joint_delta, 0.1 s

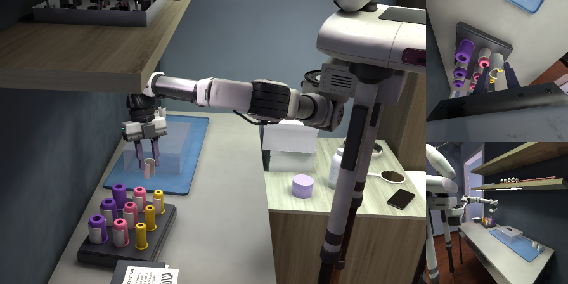R joints -87 113 95 93 76 98 -150, 604 372 949, -23 16 -96, -56 -83 0, 30. Torso joints 571. Base. Camera -20 1201 1555, 41 -79 -46, -88 -47 3

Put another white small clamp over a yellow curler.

R456495518450498508472492 B500500500
